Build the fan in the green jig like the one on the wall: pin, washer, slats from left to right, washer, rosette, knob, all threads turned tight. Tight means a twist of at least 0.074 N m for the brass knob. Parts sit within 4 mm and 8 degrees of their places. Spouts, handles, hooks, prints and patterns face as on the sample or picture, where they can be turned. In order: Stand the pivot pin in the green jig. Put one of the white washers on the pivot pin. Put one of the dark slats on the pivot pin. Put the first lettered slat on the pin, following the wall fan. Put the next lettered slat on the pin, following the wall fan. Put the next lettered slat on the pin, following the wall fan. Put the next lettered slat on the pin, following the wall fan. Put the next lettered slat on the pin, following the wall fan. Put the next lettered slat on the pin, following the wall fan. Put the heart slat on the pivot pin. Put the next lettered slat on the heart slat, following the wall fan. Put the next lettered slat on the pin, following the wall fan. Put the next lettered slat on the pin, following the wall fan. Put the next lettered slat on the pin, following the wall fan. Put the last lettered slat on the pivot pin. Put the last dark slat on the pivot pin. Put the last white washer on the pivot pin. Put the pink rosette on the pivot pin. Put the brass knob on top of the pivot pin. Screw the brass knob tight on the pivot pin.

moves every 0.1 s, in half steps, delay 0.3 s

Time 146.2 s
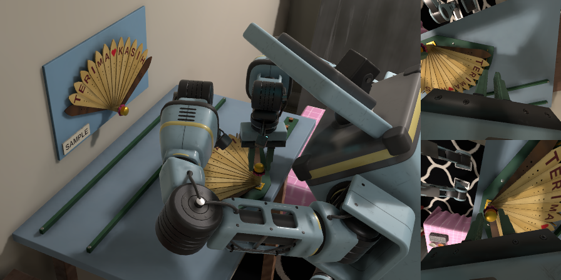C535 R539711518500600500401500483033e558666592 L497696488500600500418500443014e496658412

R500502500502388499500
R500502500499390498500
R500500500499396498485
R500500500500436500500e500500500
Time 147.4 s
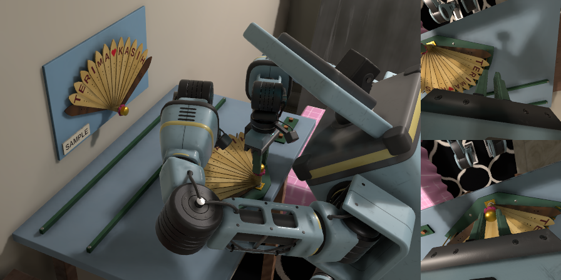C535 R539712518500600500441500420023e558667592 L497696488500600500418500443014e496658412

R498500501500612500500
R498500501500610500500
R500500500501608502500
R500500500501608502500
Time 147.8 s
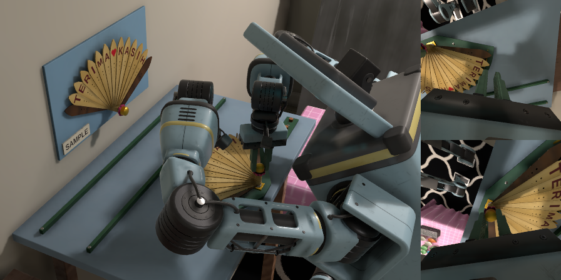C535 R539712518500600500401500490023e560662592 L497696488500600500418500443014e496658412

R500500500501612502500
R498500501500612500500
R500500500500612500500
R500500500501612502500
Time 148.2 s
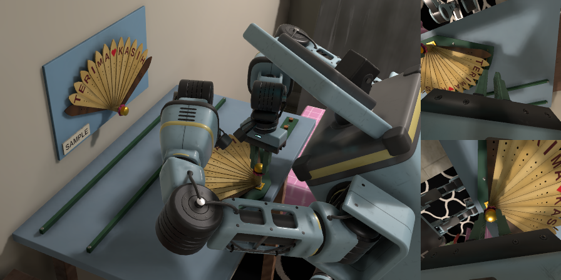C535 R539712518500600500424500565023e561657592 L497696488500600500418500443014e496658412

R500500500501612502500
R500500500500612500500e512464492
R500500500500612500500
R500500500500614500500
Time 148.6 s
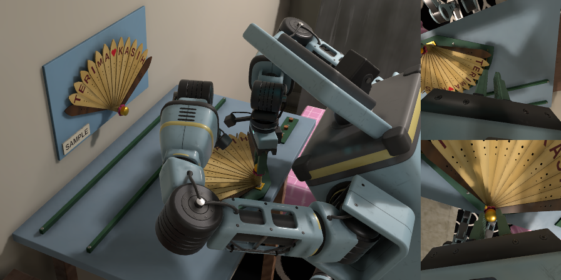C535 R539712518500600500497500600023e563652591 L497696488500600500418500443014e496658412

R500500500500612500500
R500500500500612500500e514464485
R500500500500606500500
R500500500500570500500
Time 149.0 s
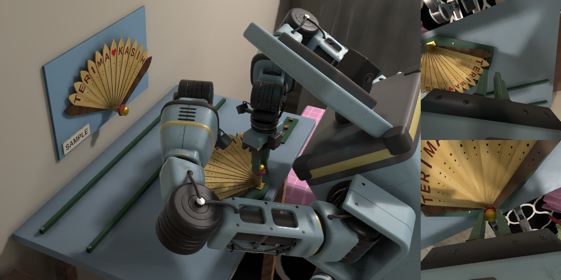C535 R539712518500600500572500569023e565645590 L497696488500600500418500443014e496657412

R500500500500528500500
hold
hold
R500500500500496500510
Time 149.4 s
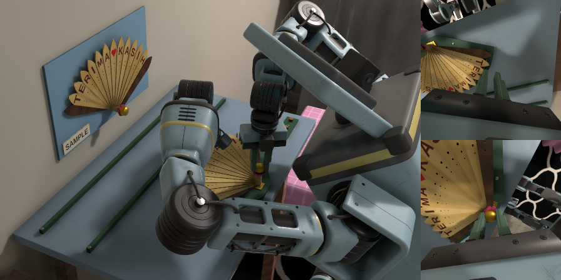C535 R539712518500600500599500515023e568638587 L497696488500600500418500443014e496657412

R500500500500486500500e491522510
R500500500500448500500
R500500500500410500500
R500500500500392500500
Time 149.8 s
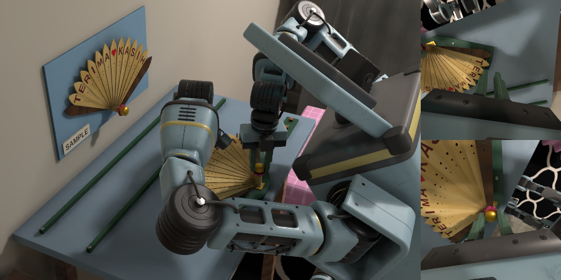C535 R539712518500600500599500516033e568638587 L497696488500600500418500443014e496657412

R500500500500388500500
R500500500502388499500
R498500501502388499500
R500500500500386500500
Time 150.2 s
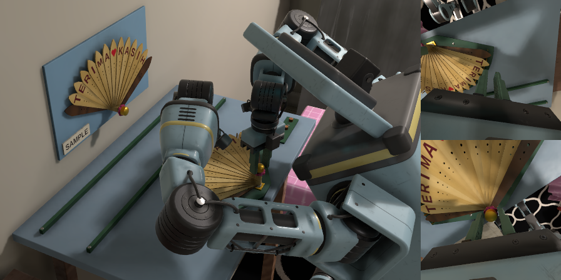C535 R539712518500600500568500573033e565646590 L497696488500600500418500443014e496657412

R500500500500388500500
R500502500500388500500e493524504
R500502500500390500500
R500500500500390500500e497514503
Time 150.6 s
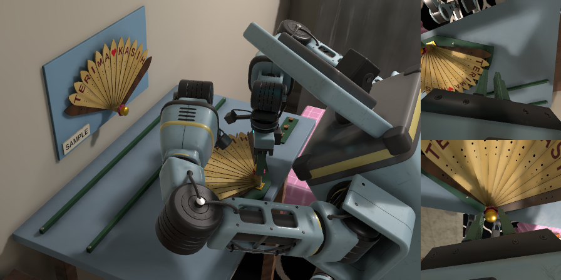C535 R539712518500600500492500600033e562654592 L497696488500600500418500443014e496657412

R500500500502392499500
R500498500502390499500
R500500500500390500500e494522502
R500500500500390500500
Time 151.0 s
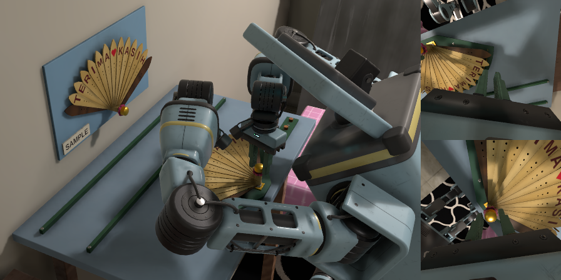C535 R539712518500600500422500562033e561659592 L497696488500600500418500443014e496658412

R500500500500388500500
R500500500502388499500
R500500500502388499500e492522496
R500500500499388498500
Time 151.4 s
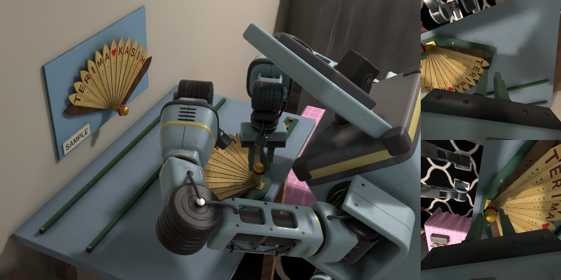C535 R539712518500600500401500485033e559663592 L497696488500600500418500443014e496658412

R500500500499388498500
R500500500500388500500e494520496
R500500500502392499485
R500500500500434500500e499500498
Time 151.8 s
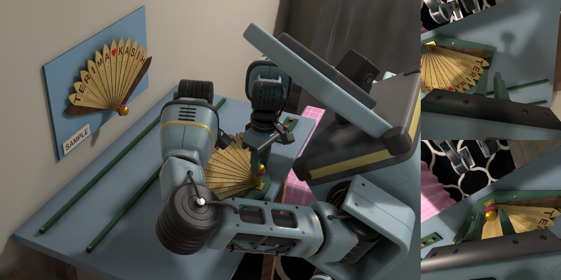C535 R539712518500600500444500417033e558669592 L497696488500600500418500443014e496658412

R500502500500484500500e505480502
R500500500500542500500e510462505
R500500500500586500492
R500500500500608500500
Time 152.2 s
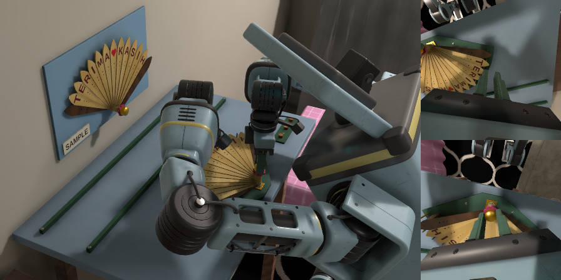C535 R539712518500600500501500400024e557672591 L497696488500600500418500443014e496658412

R500500500500612500500e509472501 Le500500500
R500500500501614502500
R500500500501612502500
R500500500499610503500
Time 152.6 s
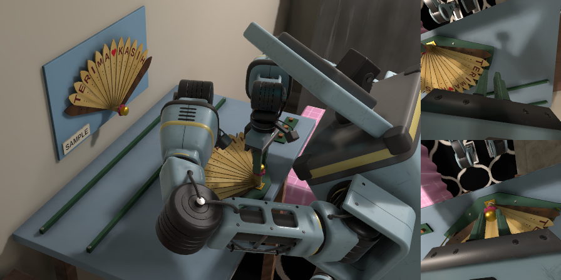C535 R539712518501600500442500418023e558666592 L497696488500600500418500443014e496657412

R498500501498608501500
R498500501500610500500
R498500501500612500500
R500500500501612502500
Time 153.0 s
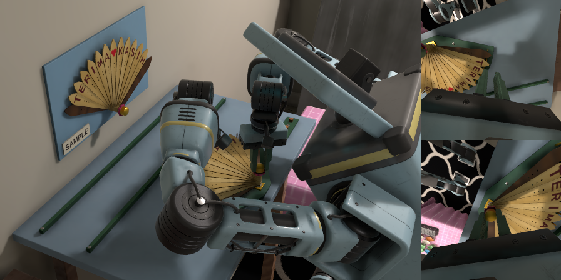C535 R539712518500600500401500486023e560660592 L497696488500600500418500443014e496657412

R500500500501612502500
R500500500501610502500e511468494
R498500501500610500500
R498500501500612500500
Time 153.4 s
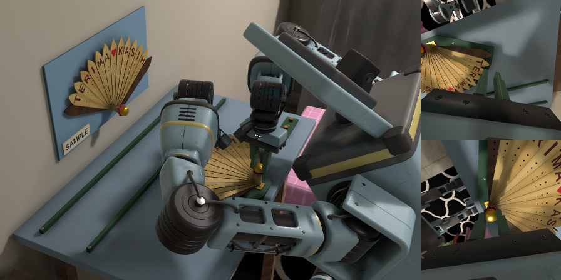C535 R539712518500600500423500564023e562656592 L497696488500600500418500443014e496657412

R500500500500614500500e511466490
R500502500503612501500
R500502500503612501500
R500500500500612500500e514462487
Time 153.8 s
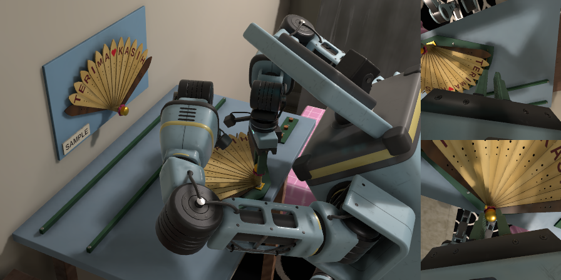C535 R539712518501600499494501600023e564650591 L497696488500600500418500443014e496658412

R500500500500612500500
R500502500500612500500
R500500500500610500500
R500500500500576500500
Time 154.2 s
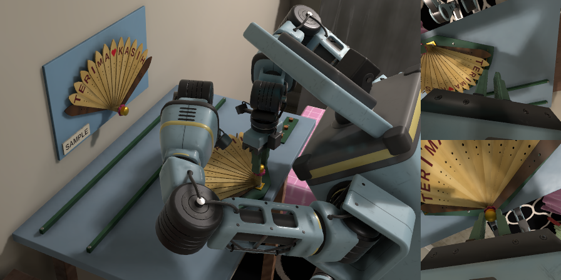C535 R539712518500600500570500571023e567642589 L497696488500600500418500443014e496657412

R500500500500532500500
hold
hold
R500500500500494500510
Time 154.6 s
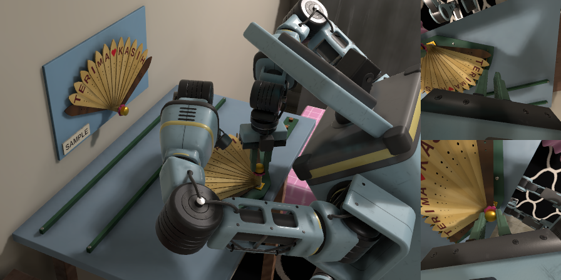C535 R539712518500600500599500515023e569635586 L497696488500600500418500443014e496657412

R500502500500484500500e492518509
R500502500500448500500e475560525
R501500502500410500500
R499500503500392500500
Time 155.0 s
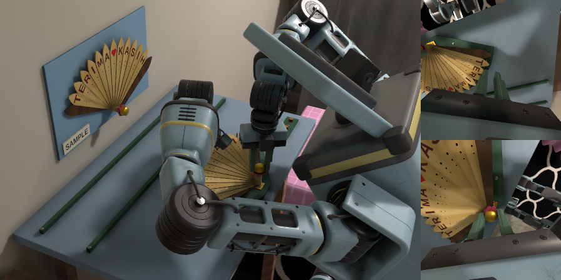C535 R539712518500600500599500517033e569635586 L497696488500600500418500443014e496657412

R500500500502390499500
R499500498502388499500
R499500498500388500500
R500500500500388500500
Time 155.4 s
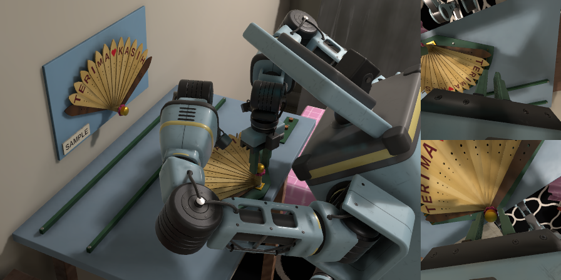C535 R539712518500600500568500573033e565646590 L497696488500600500418500443014e496657412

R501500502500386500500
R500500500500388500500
R500500500500388500500e492524501
R500500500500390500500e497506497
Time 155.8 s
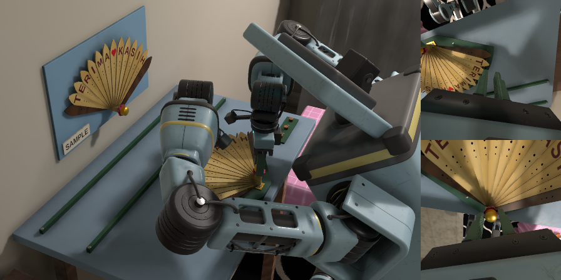C535 R539712518500600500492500600033e562654591 L497696488500600500418500443014e496657412

R500500500500392500500
R500500500500390500500
R500500500500390500500
R500500500502388499500e492518496
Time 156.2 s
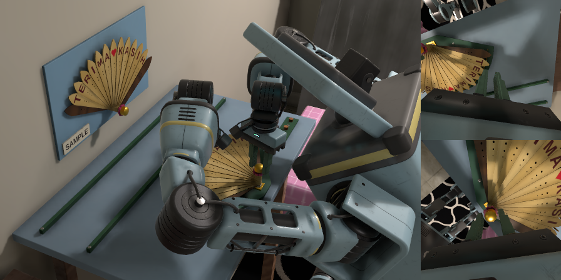C535 R539712518500600500422500562033e561659592 L497696488500600500418500443014e496657412

R500500500502388499500
R500500500500388500500
R500500500500388500500
R500500500500388500500
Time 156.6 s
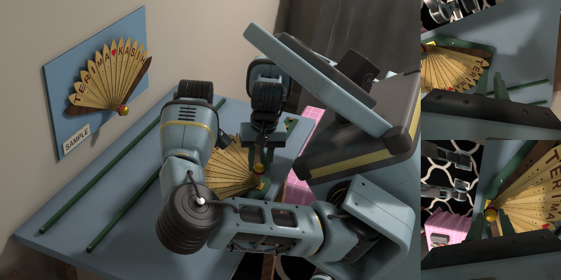C535 R539712518500600500401500485033e559664592 L497696488500600500418500443014e496657412

R500500500502388499500e496516499
R500500500502388499500
R500500500502394499485
R500500500499434498500e497508499
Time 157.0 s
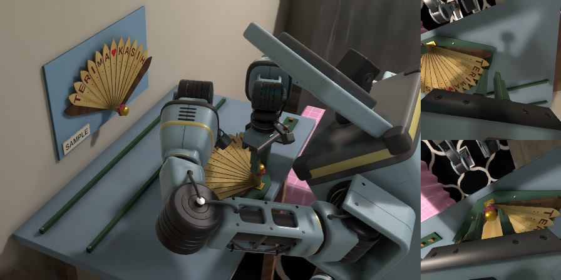C535 R539712518500600500444500417033e558669592 L497696488500600500418500443014e496657412

R500500500500484500500e506480504
R500500500500542500500e510462505
R500500500500586500500
R500500500500608500500
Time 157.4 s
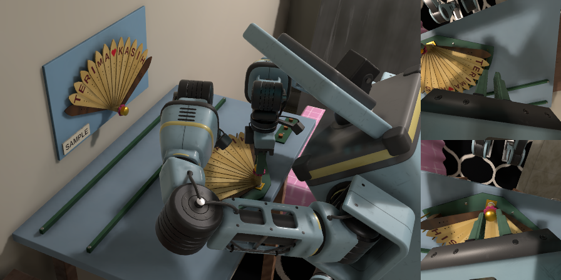C535 R539712518500600500501500400024e557672591 L497696488500600500418500443014e496658412

R500500500500612500490e510470503
R500500500498612501500
R500500500499612503500
R500500500501612502500
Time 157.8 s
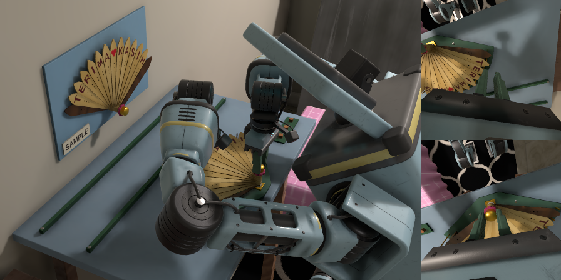C535 R539712518500600500442501418024e558666592 L497696488500600500418500443014e496658412

R499500498500608500500
R498500501500610500500
R498500501501610502500
R500500500501612502500
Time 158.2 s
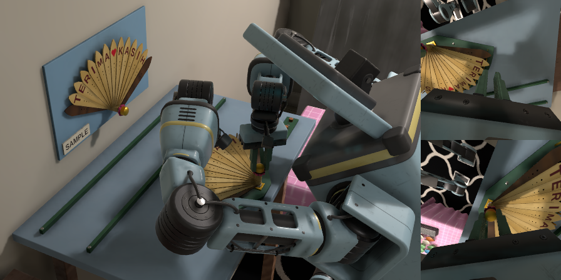C535 R539712518500600500401500487024e560660592 L497696488500600500418500443014e496658412

R500500500501612502500
R498500501501612502500
R498500501501612502500
R498500501501612502500e513464494
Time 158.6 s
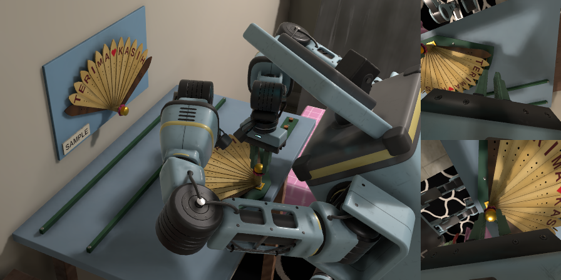C535 R539712518501600500423500564024e561656592 L497696488500600500418500443014e496658412

R500500500501612502500
R500500500501612502500
R500500500500612500500
R500500500500612500500e514462487
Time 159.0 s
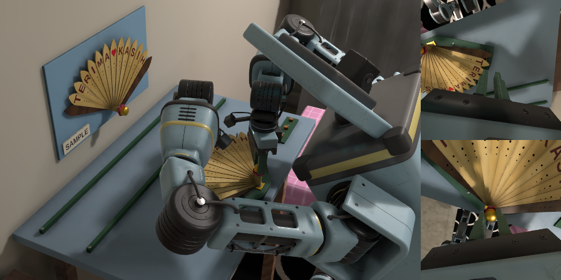C535 R539712518500600500495500600024e564650591 L497696488500600500418500443014e496658412

R500500500500612500500
R500500500500612500500
R500500500500608500500
R500500500500574500500
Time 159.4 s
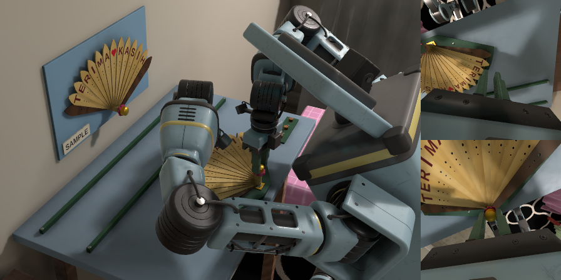C535 R539712518500600500570500571024e566642589 L497696488500600500418500443014e496657412

R500500500500530500500
R500500500500506500500
hold
R500500500500500500510
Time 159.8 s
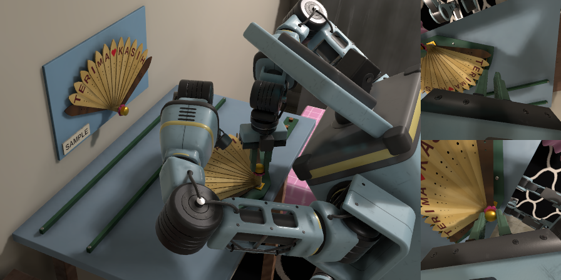C535 R539712518500600500599500515024e569636586 L497696488500600500418500443014e496657412

R500500500500496500500
R500500500500490500500e495512504
R500502500502456499500e477550520
R501500502502416499500e469572527
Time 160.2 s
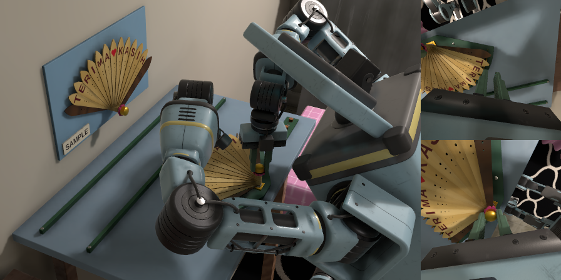C535 R539712518500600500599500514032e569636586 L497696488500600500418500443014e496657412

R499500503500394500500
R500500500500390500500
R499500498500388500500
R499500498500388500500e490530508
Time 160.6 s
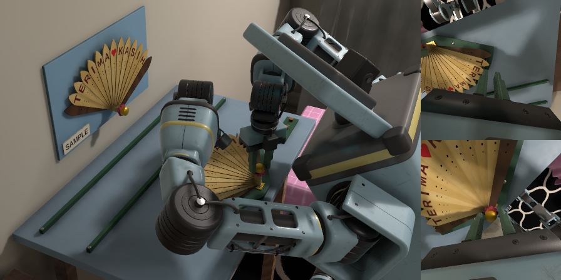C535 R539712518500600500584500554034e566644589 L497696488500600500418500443014e496657412

R500500500500388500500
R501500502502388499500
R500500500502388499500e491526503
R500502500500388500500
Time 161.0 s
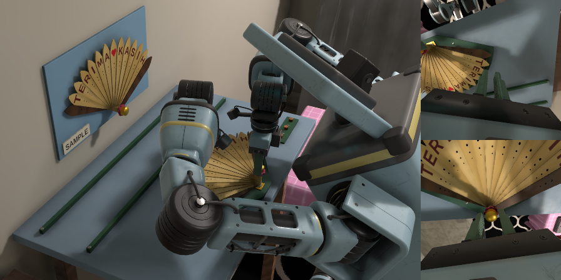C535 R539712518500600500517500599034e563652591 L497696488500600500418500443014e496658412

R500500500500390500500e497514503
R500500500500392500500e499508503
R499500498500390500500
R500500500500388500500
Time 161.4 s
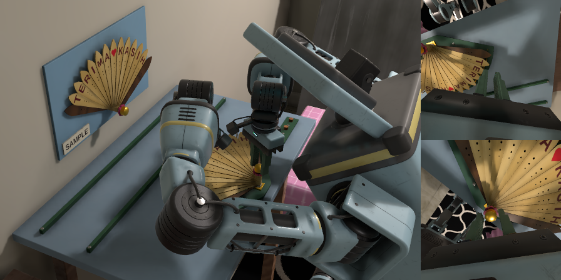C535 R539712518500600500439500579034e561659592 L497696488500600500418500443014e496657412

R500500500502390499500
R500500500502390499500e493518498
R500500500500388500500
R501500502499388498500
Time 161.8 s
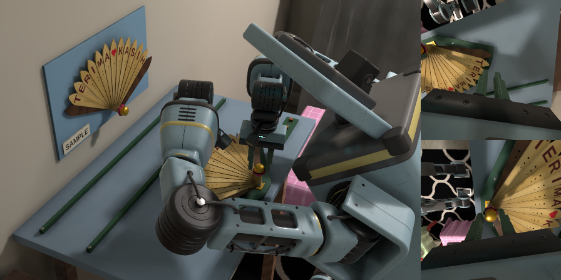C535 R539712518500600500400500510034e559663592 L497696488500600500418500443014e496658412

R500500500501388497500
R500500500502386499500
R500500500500388500500e494518496
R500500500500390500484
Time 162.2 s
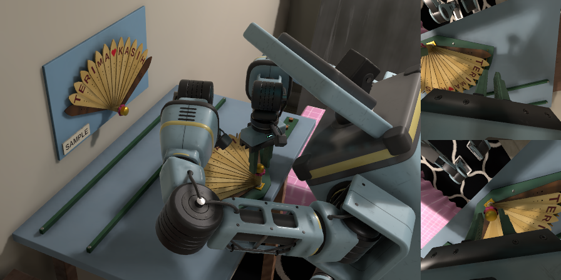C535 R539712518500600500425500433034e558668592 L497696488500600500418500443014e496657412

R500500500500424500500e500502500
R500500500500474500500
R500500500500532500500e510464505
R500500500500580500500
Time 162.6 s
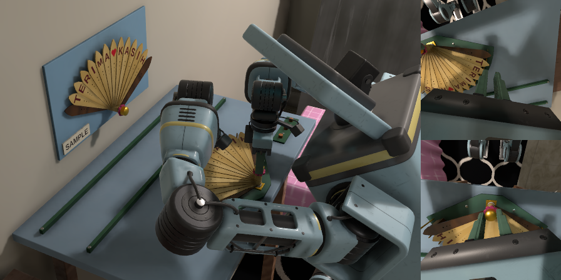C535 R539712518500600500496500400024e557672591 L497696488500600500418500443014e496658412

R500500500500606500490
R500502500500612500500e507474502 Le500504500
R500500500498612501500
R500500500499612503500
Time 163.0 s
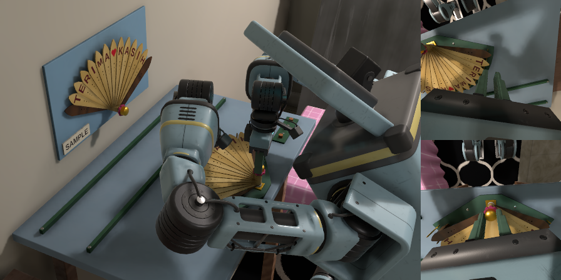C535 R539712518500600500464500407024e558667592 L497696488500600500418500443014e496657412

R500500500501610502500e508472499
R499500498500610500500
R497500499500610500500e504486501
R498500501499610503500
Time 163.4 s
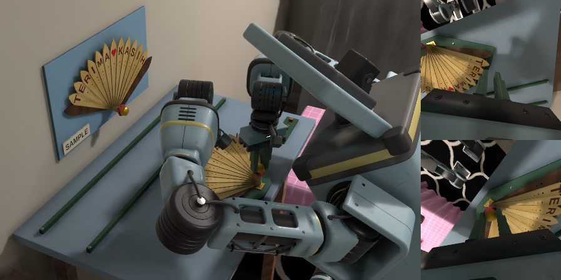C535 R539712518500600500407500463024e560662592 L497696488500600500418500443014e496657412

R500500500499610503500
R500500500501612502500
R498500501500612500500e511466494
R498500501500612500500
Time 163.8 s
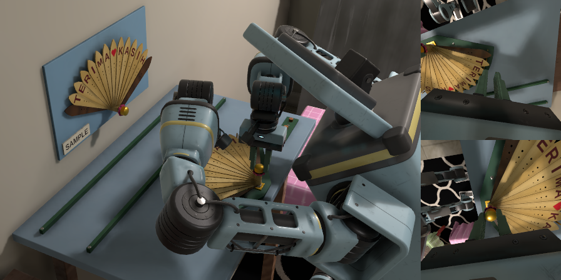C535 R539712518500600500409500542024e561658592 L497696488500600500418500443014e496657412

R498500501501612502500
R500500500501612502500
R500500500501612502500
R500500500500612500500e513464487
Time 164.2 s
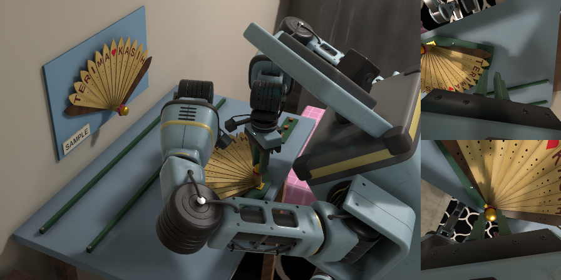C535 R539712518501600499470501595024e563652591 L497696488500600500418500443014e496657412

R500500500500614500500
R500500500502612499500
R500500500502612499500e515460482
R500500500500610500500
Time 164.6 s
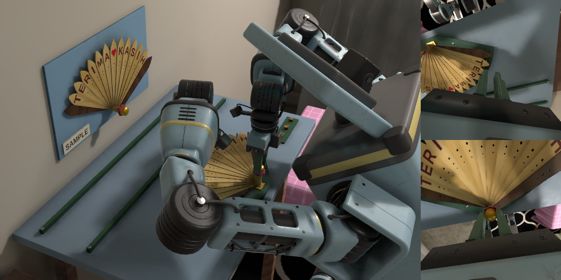C535 R539712518500600499550500586024e565645590 L497696488500600500418500443014e496657412

R500500500500582500500
R501500502500538500500
R501500502500510500500
hold
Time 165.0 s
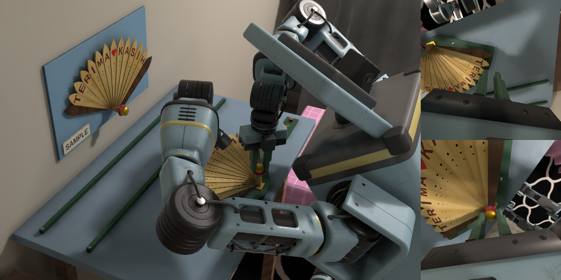C535 R539712518500600500597500523024e569637586 L497696488500600500418500443014e496657412

R500500500502500499510
R500500500502496499500
R500500500500492500500e495510504
R500502500500464500500e480548522
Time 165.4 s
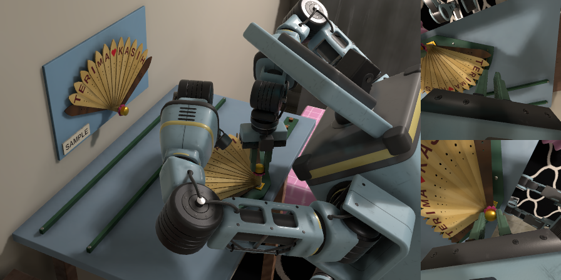C535 R539712518500600500599500514024e570635586 L497696488500600500418500443014e496657412

R501502502500424500500e469574527
R499500503500398500500
R498498501500390500500
R499500498502388499500
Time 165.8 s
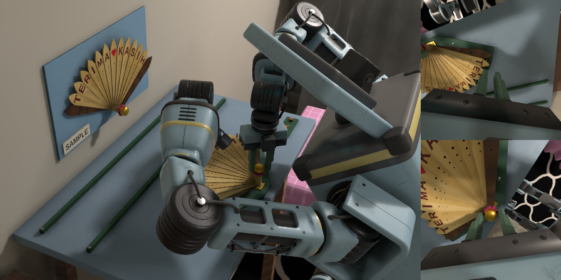C535 R539712518500600500594500533034e568640588 L497696488500600500418500443014e496657412

R499500498502388499500
R500500500500386500500e491526503
R500500500500386500500
R502500499500388500500
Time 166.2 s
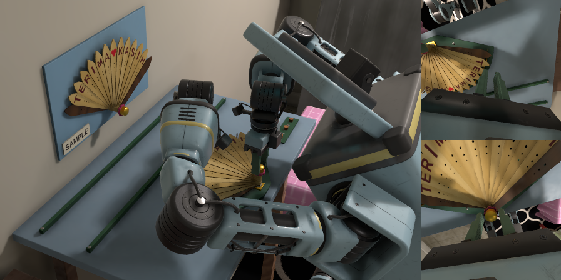C535 R539712518500600500541500591034e563651591 L497696488500600500418500443014e496657412

R500502500500388500500
R500500500500390500500e497514503
R500500500500392500500
R500500500502392499500e494518500
